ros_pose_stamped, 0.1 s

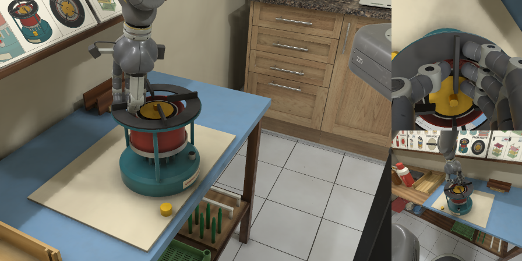R 567 -308 241, 15 -11 -98, 4 -99 12, 13, tips 0 -20 176, 30 16 178, 0 16 178, -30 17 178. Base. Camera 607 543 716, -19 -81 -56, -97 23 0
pose: {position: {x: 0.5671, y: -0.3083, z: 0.2412}, orientation: {x: 0.995, y: 0.025, z: 0.074, w: 0.060}}
gripper: {position: 0.0133}
thumb: {thumb_x: 0.0000, thumb_y: -0.0203, thumb_z: 0.1758}
index: {index_x: 0.0303, index_y: 0.0157, index_z: 0.1776}
middle: {middle_x: 0.0000, middle_y: 0.0164, middle_z: 0.1782}
ring: {ring_x: -0.0303, ring_y: 0.0165, ring_z: 0.1783}
base: {forward: 0.0000, left: 0.0000, turn_left: 0.000}

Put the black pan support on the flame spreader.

pose: {position: {x: 0.5671, y: -0.3083, z: 0.2411}, orientation: {x: 0.995, y: 0.025, z: 0.074, w: 0.060}}
gripper: {position: 0.0189}
thumb: {thumb_x: 0.0000, thumb_y: -0.0229, thumb_z: 0.1758}
index: {index_x: 0.0303, index_y: 0.0236, index_z: 0.1781}
middle: {middle_x: 0.0000, middle_y: 0.0198, middle_z: 0.1782}
ring: {ring_x: -0.0303, ring_y: 0.0200, ring_z: 0.1783}
